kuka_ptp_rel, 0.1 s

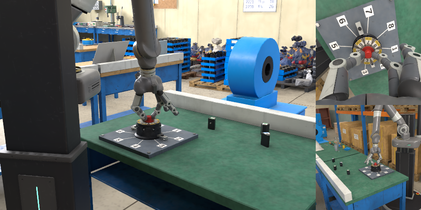R joints 72 28 24 143 -21 7 21, 323 -233 103, 18 3 -98, 58 -81 9, 16, tips 0 -21 175, 30 95 176, 0 19 177, -30 108 170. Torso joints 837. Base. Camera -995 -504 512, 95 17 -26, 17 -98 -1

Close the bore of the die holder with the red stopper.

PTP_REL {A1 -0.55, A2 0.43, A3 -0.58, A4 -0.13, A5 -0.02, A6 -0.42, A7 0.20}
GRIP(1.8)
SET_middle({middle_x 0.0, middle_y 0.8, middle_z 0.9})
